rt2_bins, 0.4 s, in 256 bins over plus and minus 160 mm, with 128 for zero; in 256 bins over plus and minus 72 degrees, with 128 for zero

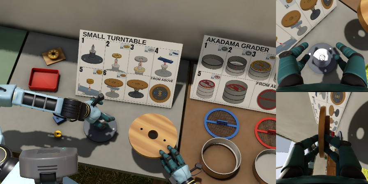R 483 -185 125, 44 89 11, 4 10 -99, 5, tips 18 -11 131, 19 10 130, -19 10 130, -19 -11 131. L 507 110 105, 57 -27 -77, -42 -91 0, 69, tips 19 43 131, 19 -43 131, -19 -42 131, -19 43 131. Base. Camera -275 -353 1717, 50 21 -84, 50 -87 8

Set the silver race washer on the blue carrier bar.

0 128 128 128 128 128 128 255 128 128 128 128 128 128 128 128 128 128 128 128 128 128 126 128 128 128 116 128 123 128 128 133 128 128 134 128 128 123 128 128 128 128
